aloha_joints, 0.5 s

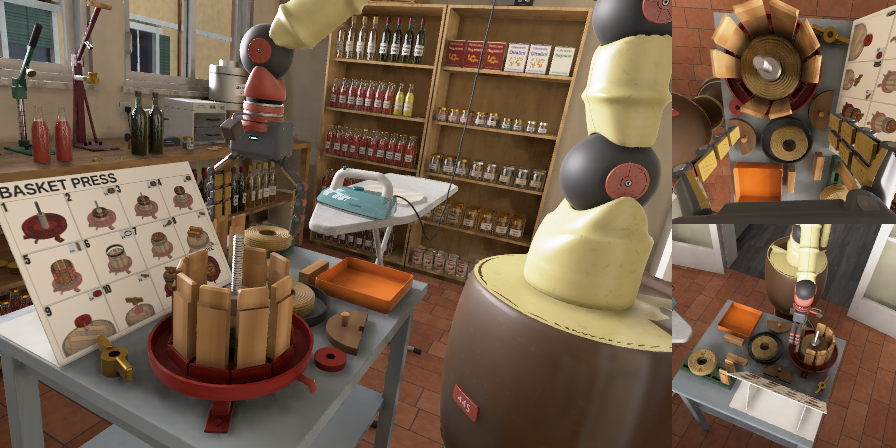R joints 28 4 36 91 -1 48 104, 503 -250 227, 0 -1 -100, 75 -66 1, 132. Torso joints 255. Base. Camera 644 467 460, -36 -89 -29, -93 34 11
[0.484, 0.073, 0.636, 1.592, -0.010, 0.830, 1.812, 1.00, 0.255, 0.000, 0.000, 0.000]

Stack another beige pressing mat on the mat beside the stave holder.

[0.375, 0.116, 0.700, 1.616, -0.004, 0.706, 2.092, 1.00, 0.255, 0.000, 0.000, 0.000]
